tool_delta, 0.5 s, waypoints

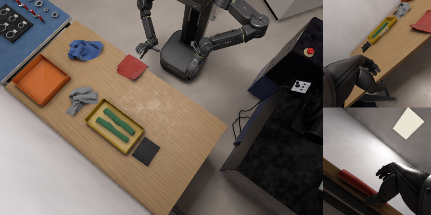R -155 1277 770, -50 8 -86, -4 -100 -7, 60, tips 12 3 104, 18 75 105, 3 75 105, -10 76 102, -24 78 91. L 169 1125 565, 0 100 0, 61 0 79, 29, tips 13 -19 104, 18 -60 105, 3 -60 105, -11 -60 102, -23 -62 92. Base. Camera 2095, 0 96 28, 100 0 0

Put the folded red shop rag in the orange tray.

R501500539500500500500t501501500i500500500m500500500r500499500l500499501 L500500500500500500501t500501500i500500500m500500500r500500500l500500500 B500500500
